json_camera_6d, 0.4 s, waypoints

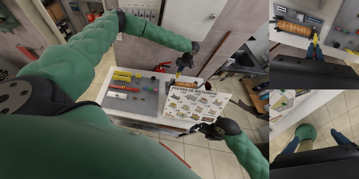R 435 290 632, 0 54 84, 88 40 -26, 110. L 374 -154 806, 0 54 84, -100 -8 5, 7. Base. Head 29 57. Camera 853, -1 -53 -84
{"right": {"position": [0.435, 0.290, 0.632], "rotation": [0.479, -0.742, 0.470, 0.878, 0.402, -0.261], "gripper": 0.110}, "left": {"position": [0.374, -0.154, 0.806], "rotation": [-0.098, 0.837, -0.538, -0.995, -0.082, 0.054], "gripper": 0.007}, "base": [0.000, 0.000, 0.000], "head": [0.499, 1.001]}

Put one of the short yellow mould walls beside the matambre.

{"right": {"position": [0.434, 0.289, 0.631], "rotation": [0.479, -0.743, 0.468, 0.878, 0.401, -0.262], "gripper": 0.110}, "left": {"position": [0.384, -0.113, 0.866], "rotation": [-0.143, 0.836, -0.530, -0.990, -0.118, 0.082], "gripper": 0.000}, "base": [0.000, 0.000, 0.000], "head": [0.498, 1.001]}
